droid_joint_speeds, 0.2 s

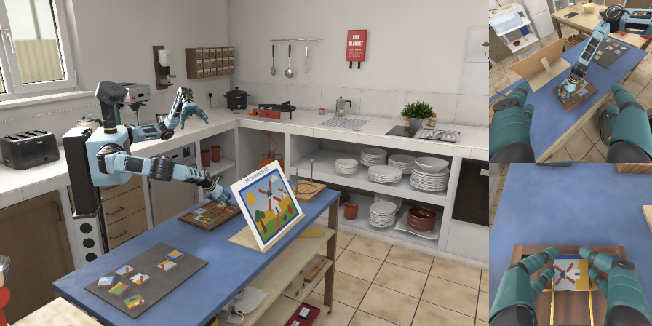R joints 92 39 -117 97 -118 29 -56, 584 -90 48, 51 38 -77, 67 -74 7, 27, tips 19 -24 130, 19 20 129, -19 34 131, -19 -32 131. L joints 76 39 -30 101 -73 89 -115, 464 85 436, 15 -80 -57, -99 -9 -13, 112, tips 19 66 131, 19 -66 131, -19 -66 131, -19 66 131. Torso joints 727. Base. Camera 389 -1820 848, 17 93 -32, 98 -18 -2

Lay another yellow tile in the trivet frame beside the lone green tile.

[0.01, 0.01, 0.01, 0.02, 0.00, 0.02, 0.01, 0.42, 0.000, -0.054, 0.003, 0.000, 0.063, 0.003, 0.000, 0.057, 0.003, 0.000, -0.062, 0.003, 0.00, 0.00, 0.00, 0.00, 0.00, 0.00, 0.00, 0.00, 0.000, 0.000, 0.000, 0.000, 0.000, 0.000, 0.000, 0.000, 0.000, 0.000, 0.000, 0.000, 0.000, 0.000, 0.000, 0.00]
